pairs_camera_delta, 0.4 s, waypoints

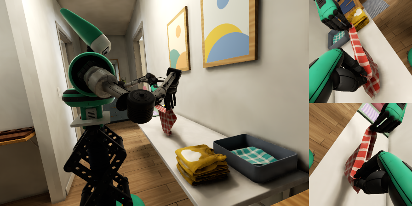R 83 29 899, 11 98 15, -23 -12 97, 0, tips 16 41 125, 22 52 126, 5 49 126, -13 47 121, -28 49 109. L 13 -3 1125, 10 98 16, -36 -11 93, 0, tips 15 -41 125, 21 -53 126, 5 -49 127, -13 -47 122, -28 -49 109. Base. Camera 408, -9 -98 -16

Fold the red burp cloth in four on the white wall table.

R: position x=-6 y=-71 z=-11 rotation rx=-0.5 ry=-3.8 rz=+0.0 thumb thumb_x=+5 thumb_y=+40 thumb_z=-23 index index_x=-4 index_y=-23 index_z=-11 middle middle_x=+0 middle_y=-13 middle_z=-7 ring ring_x=+0 ring_y=+0 ring_z=+0 | L: position x=-6 y=-70 z=-11 rotation rx=-0.2 ry=-0.5 rz=+0.3 thumb thumb_x=+6 thumb_y=-39 thumb_z=-22 index index_x=-2 index_y=+24 index_z=-11 middle middle_x=+0 middle_y=+13 middle_z=-7 ring ring_x=+0 ring_y=+0 ring_z=+0 little little_x=+0 little_y=-1 little_z=+1 | base forward=+0 left=+0 turn_left=+0.0
